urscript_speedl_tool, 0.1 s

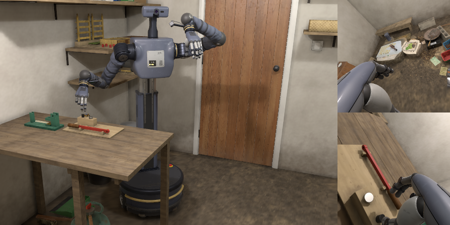R -526 599 1992, -8 99 -7, 12 -6 -99, 51, tips 15 14 124, 24 80 125, 6 79 125, -10 41 66, -22 39 60. L 128 242 1875, 0 100 0, -33 0 94, 96, tips 15 12 123, 21 -106 124, 4 -106 125, -13 -107 122, -28 -104 102. Base. Camera 1522, 0 30 95, 100 -2 0

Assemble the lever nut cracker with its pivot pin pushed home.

speedl(in_tool([0.112, 0.026, -0.026, 0.16, 0.21, 0.59]), a=5) # right
rq_move(122) # right
set_thumb([0.000, 0.000, 0.000]) # right
set_index([0.000, 0.000, 0.000]) # right
set_middle([0.000, 0.000, 0.000]) # right
set_ring([0.000, 0.000, 0.000]) # right
set_little([0.000, 0.000, 0.000]) # right
speedl(in_tool([0.000, 0.000, 0.000, 0.00, 0.00, 0.00]), a=5) # left
rq_move(0) # left
set_thumb([0.000, 0.000, 0.000]) # left
set_index([0.000, 0.000, 0.000]) # left
set_middle([0.000, 0.000, 0.000]) # left
set_ring([0.000, 0.000, 0.000]) # left
set_little([0.000, 0.000, 0.000]) # left
set_base([0.000, 0.000, 0.00])
